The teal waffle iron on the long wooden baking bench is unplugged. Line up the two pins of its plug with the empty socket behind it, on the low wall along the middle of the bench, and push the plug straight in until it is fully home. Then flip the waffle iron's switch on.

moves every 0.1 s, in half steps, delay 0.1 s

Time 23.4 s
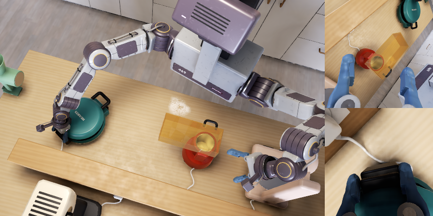C566 R405811350476594475427500569060e453724399 L567716297445581521475460588072e634687327

R533500513500490500500
R548500518502486500500
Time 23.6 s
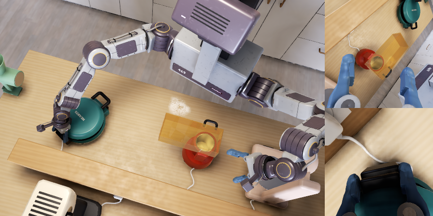C566 R406811350476594474426500567060e453723400 L566716296445581521475460588072e634687327

R558504521502482498500
R568508520504476496500
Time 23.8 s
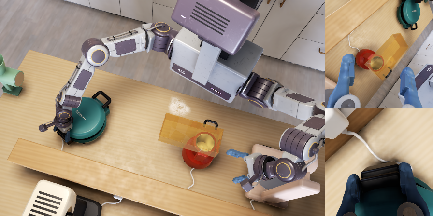C566 R408810350476593473423499564061e453720402 L566716296445581521475460588072e634687327

R576510517503472494500
R577512511503470494500
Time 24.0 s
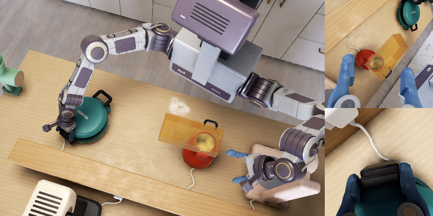C566 R413810350478593471418499558061e452718403 L566715296445581521475460588072e634687327

R575512503503468494500
R572512495503466494500
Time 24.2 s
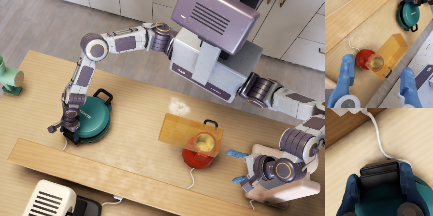C566 R419811350481594471413498550061e453717404 L566716296445581521475460588072e634687327

R558502481500466496500e509486485
R554502475502466496500e510490481
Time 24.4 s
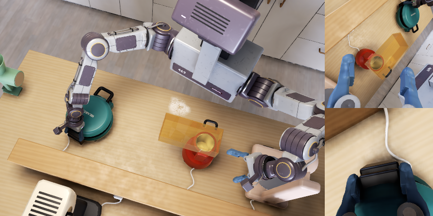C566 R422811349483594469410498544061e453716403 L566716297445581522475460588072e634687327

R552502471500468496500
R542502472500476496500
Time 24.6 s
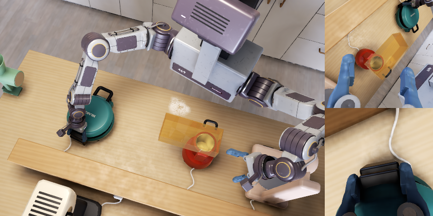C566 R425811348487594468407499535061e454715402 L566716297445581522475460588072e634687327

R532502477500484498500
R524502482
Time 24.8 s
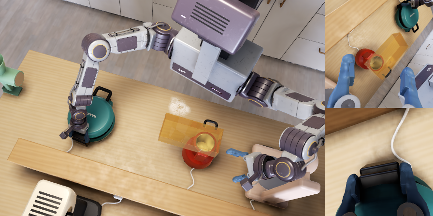C566 R427811346488594468405499531061e454715401 L566716297445581522475459588072e634687327

hold
R515502489
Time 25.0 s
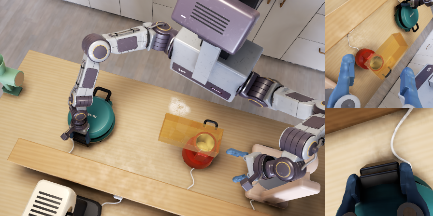C566 R428811346489594468404499529061e454715400 L566716297445581522475459588072e634687327

hold
R509502493500500498500
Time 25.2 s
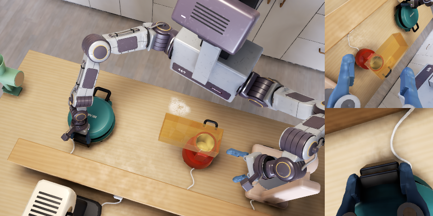C566 R428811345490594468404499528060e454715400 L566716297445581522475459588072e634687327

R509502493
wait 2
R506502495500500498512
R504502498
R502500500
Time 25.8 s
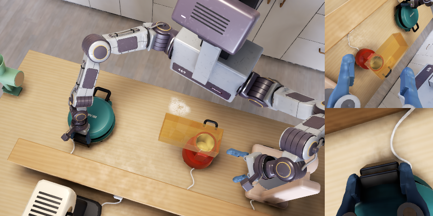C566 R428811345490594468404499528060e454715400 L566716297445581522475459588072e634687327

R502498500
hold
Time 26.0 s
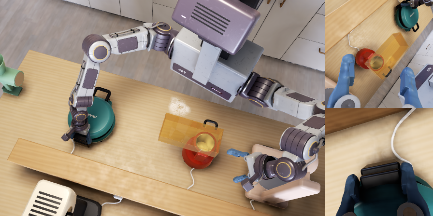C566 R429811345490594468404500528071e454715400 L567716297445581521475460588072e634687327

hold
hold
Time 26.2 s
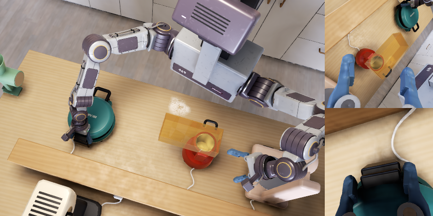C566 R429811345490594468404500528072e454715401 L567716297445581521475460588072e634687327

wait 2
R500492500
R500482502
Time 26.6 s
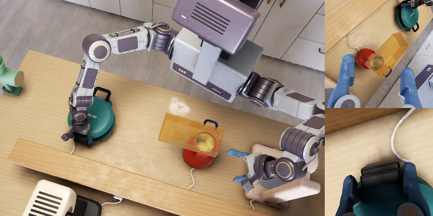C566 R429810345491594468404500528072e454715401 L567716297445581522475460588072e634687327

R503464508498500500500
R506450518496500502500
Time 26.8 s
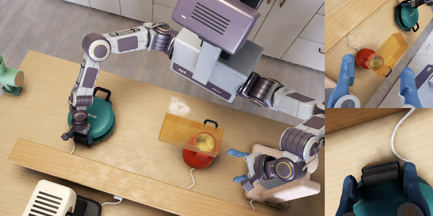C566 R429808345490594467404500528072e454713402 L567716297445581522475460588072e634687327

R512442539490500503500
R520444560484502505460
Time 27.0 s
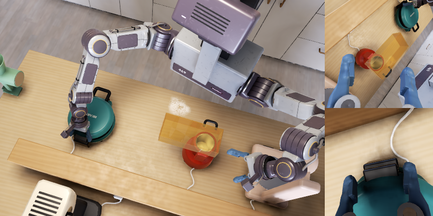C566 R429804348489593466404500528072e454709406 L567716297445581522475460588072e634687327

R530454588477502508460
R540466609473502509460
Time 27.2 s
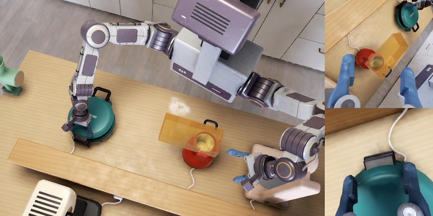C566 R431799354487591461404499529072e453705415 L567716297445581522475460588072e634687327

R548476622469502509500e499498683
R556486625469500509460e516500671
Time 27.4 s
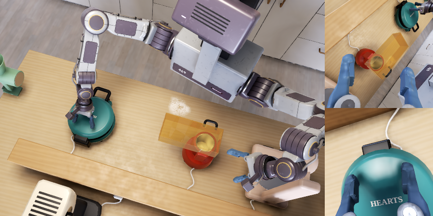C566 R434796364484587453405499530058e452704430 L567716297445581522475459588072e634687327

R564494623470500507460e532482630
R566500622472500507460e537464577
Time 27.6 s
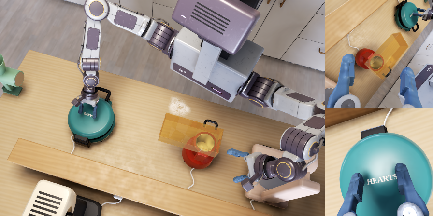C566 R439796374482582446404499529041e454703442 L567716297445581522475459588072e634687327

R564500627474502506460e534458537
R558500631474504506500e519472514
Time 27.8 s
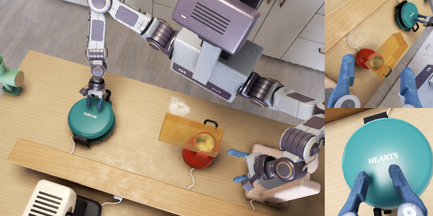C566 R444796384482578440404500529023e457700446 L567716297445581522475459588072e634687327

R554500630475504508500e500500504
R548508626477504508500e482534502
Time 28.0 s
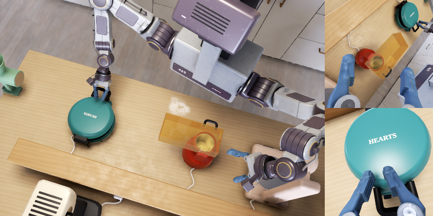C566 R449796394480573435405501530005e458698447 L567716297445581522475459588072e634687327

R541526615481502508500e471570513
R535548599487502507500e470598527
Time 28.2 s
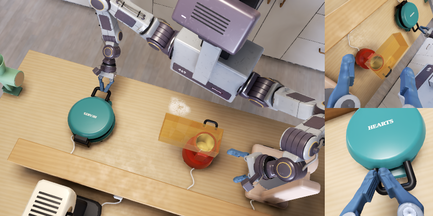C566 R453797404478569431405501531000e456702447 L567716297445581522475460588072e634687327

R525576572
R516596545
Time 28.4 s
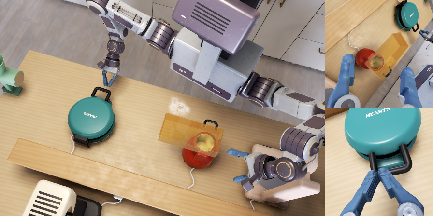C566 R455802410477566429405500531000e454711450 L567716297445581522475460588072e634687327

R505600516498500502500
R500592500
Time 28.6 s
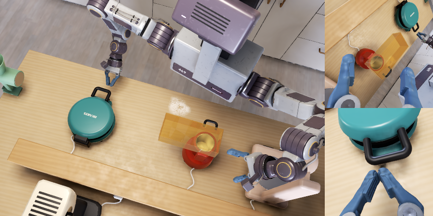C566 R456811413477566428405500531000e454720455 L567716297445581522475460588072e634687327

R497570492
R497550492
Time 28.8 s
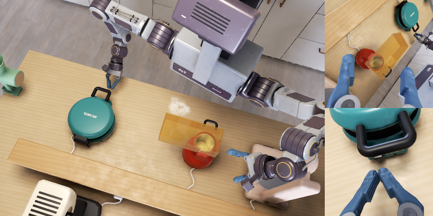C566 R456817412476565428405500531000e455726458 L567716297445581521475460588072e634687327

hold
R500512498
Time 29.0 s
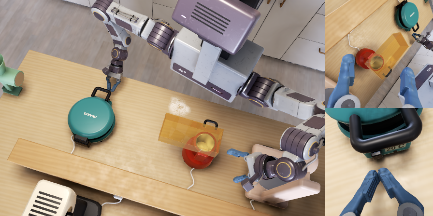C566 R455820411476565428405500531000e455729459 L567716297445581521475460588072e634687327

hold
hold
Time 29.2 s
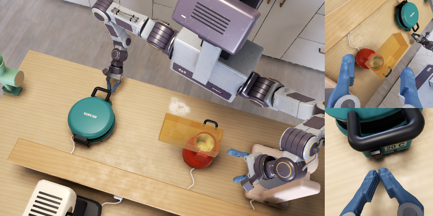C566 R455821411476565428405500531000e455729460 L567716297445581522475460588072e634687327

hold
R497506490
R492512479
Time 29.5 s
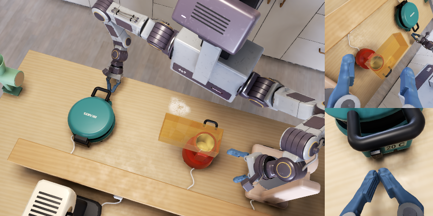C566 R455821411476566428405500531000e455730460 L567716297445581522475460588072e634687327

R487516465
R484518459
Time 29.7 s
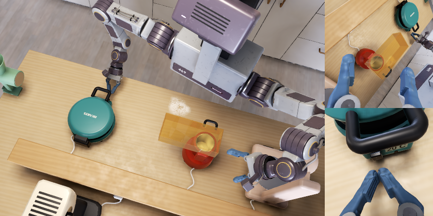C566 R455822409476565428405500531000e456731460 L567716297445581522475460588072e634687327

R487512463
R489504467
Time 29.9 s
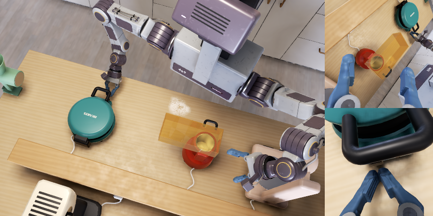C566 R453824405476565428405500531000e456732460 L567716297445581521475460588072e634687327

R492500477
R494498482
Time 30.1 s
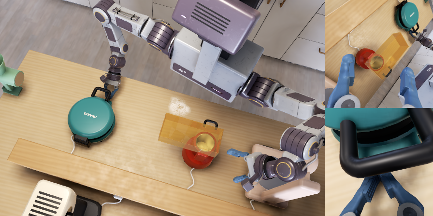C566 R453824404476566429405500531000e456733460 L567716297445581522475460588072e634687327

hold
hold
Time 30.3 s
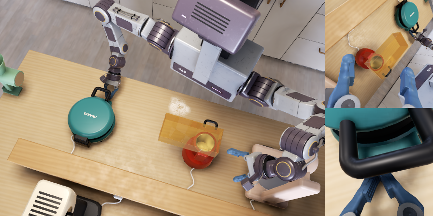C566 R453824403476566429405500531000e456732460 L567716297445581522475459588072e634687327

hold
hold
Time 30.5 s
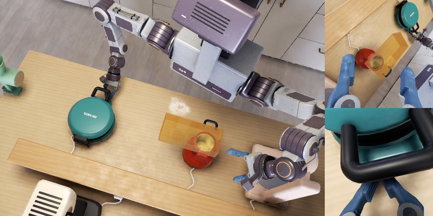C566 R453823403476566429405500531000e456732460 L567716297445581522475459588072e634687327

R500500496
R502498504498500500540
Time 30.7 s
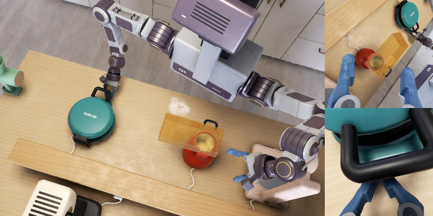C566 R453823403476566429405500531000e456732460 L567716297445581522475459588072e634687327

R508492519498500500540
R514484539500500500540
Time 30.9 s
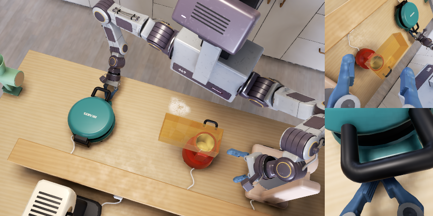C566 R453823403476565428405500531001e456732460 L567716297445581521475460588072e634687327

R519472558500500500540
R522462564500500500540
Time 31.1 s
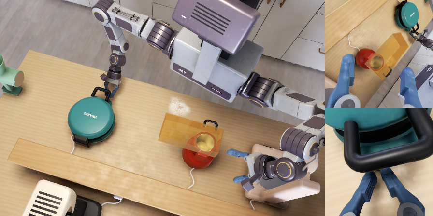C566 R454821408476565428405500531016e455730459 L567716297445581522475460588072e634687327

R520450560500500500540
R517446553500500500540e487462471
